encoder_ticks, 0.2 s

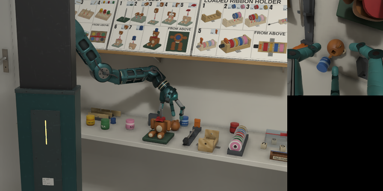R joints 62 26 66 -43 -62 -106, 263 -506 72, 5 -24 -97, 53 83 -17, 75, tips 0 -46 152, 40 23 152, -40 23 153. Torso joints 726. Base. Camera -1573 -461 641, 97 6 -24, 6 -100 2
2754,2344,2798,1560,1341,843,75,0,-46,152,40,23,152,-40,23,153,726,0,0,2048

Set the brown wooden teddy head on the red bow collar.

2755,2354,2754,1546,1366,871,70,0,-42,152,37,21,152,-36,21,153,726,0,0,2048
